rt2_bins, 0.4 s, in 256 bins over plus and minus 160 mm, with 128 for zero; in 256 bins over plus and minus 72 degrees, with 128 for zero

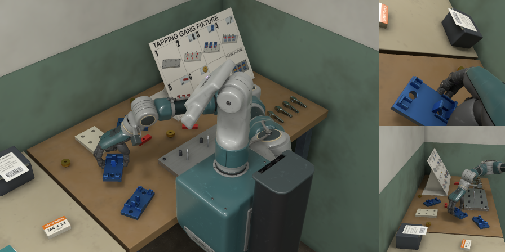R 531 12 60, 2 1 -100, 67 74 2, 53, tips 15 12 124, 23 79 125, 6 79 125, -10 41 57, -21 40 52. Base. Camera -507 644 1159, 57 -53 -62, -68 -73 0

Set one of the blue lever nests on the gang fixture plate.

0 93 66 147 128 127 155 155 128 127 128 128 129 129 128 128 128 128 129 127 128 129 127 128 128 128
